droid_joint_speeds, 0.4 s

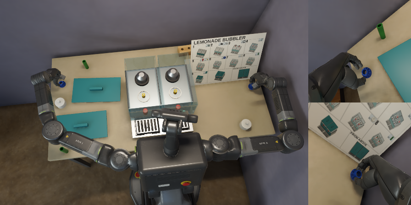R joints 89 96 -75 91 95 -55 -6, 470 -578 45, -7 0 -100, 100 1 -7, 20, tips 16 30 124, 23 66 125, 6 64 125, -10 42 58, -21 41 53. L joints 115 65 -103 53 104 -56 -15, 628 581 56, -7 0 -100, -100 0 7, 34, tips 15 -23 124, 23 -71 125, 6 -71 125, -10 -40 66, -21 -39 59. Torso joints 112. Base. Camera -74 97 1343, 36 -5 -93, -12 -99 1

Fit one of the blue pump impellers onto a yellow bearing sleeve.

[0.00, 0.00, 0.00, 0.00, 0.00, 0.00, 0.00, 0.95, 0.000, 0.000, 0.000, 0.000, 0.000, 0.000, 0.000, 0.000, 0.000, 0.000, 0.000, 0.000, 0.000, 0.000, 0.000, -0.04, -0.02, 0.00, -0.04, 0.01, 0.01, -0.01, 0.65, 0.000, 0.000, 0.000, 0.000, 0.000, 0.000, 0.000, 0.000, 0.000, 0.000, 0.000, 0.000, 0.000, 0.000, 0.000, 0.000, 0.000, 0.000, 0.000]
